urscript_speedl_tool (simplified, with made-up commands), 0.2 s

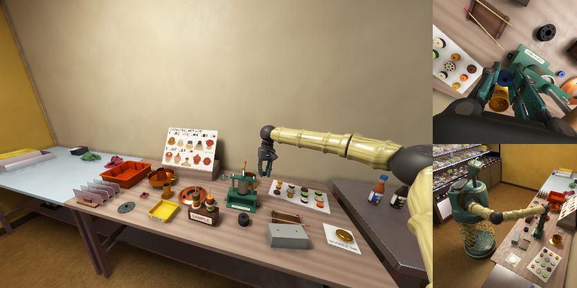R 274 422 733, 1 100 0, -100 1 3, 27. Base. Camera 1450, 0 32 95, 100 0 0

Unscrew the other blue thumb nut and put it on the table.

speedl(in_tool([-0.015, -0.122, 0.100, 0.00, -0.03, 1.57]), a=5)
rq_move(212)
set_base([0.000, 0.000, 0.00])
